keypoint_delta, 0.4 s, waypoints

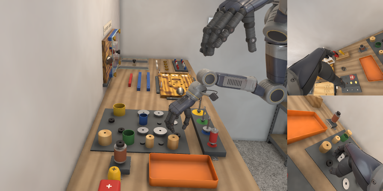R 163 526 856, 0 100 0, -94 0 -34, 39, tips 15 20 124, 24 74 126, 7 74 126, -10 41 66, -21 39 59. L 193 113 526, 0 100 0, 97 0 24, 96, tips 15 12 123, 21 -106 124, 4 -106 125, -13 -107 122, -28 -104 102. Base. Camera 574, 1 41 91, 100 -4 0

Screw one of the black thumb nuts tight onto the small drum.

R501533500503500502494499499t500500500i500500500m500500500r500500499l500500500 L500500500 B500500500
